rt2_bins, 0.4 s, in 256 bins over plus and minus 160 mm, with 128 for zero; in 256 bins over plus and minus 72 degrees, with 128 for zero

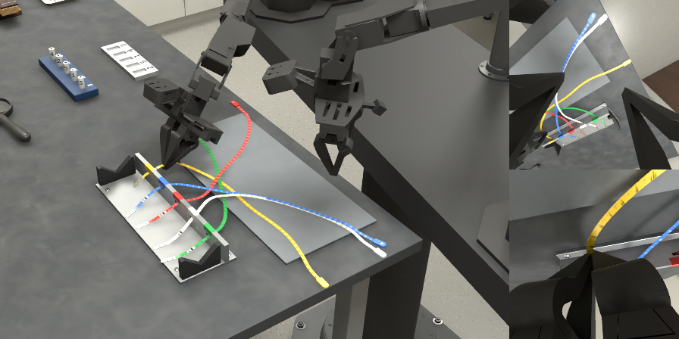R 528 17 31, 56 18 -81, -31 95 0, 0. L 344 295 178, 1 -1 -100, 62 79 0, 65. Camera 842 1137 859, -32 -74 -59, -92 39 1

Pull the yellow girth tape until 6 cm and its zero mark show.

0 141 132 127 128 128 128 255 128 128 128 128 128 128 3
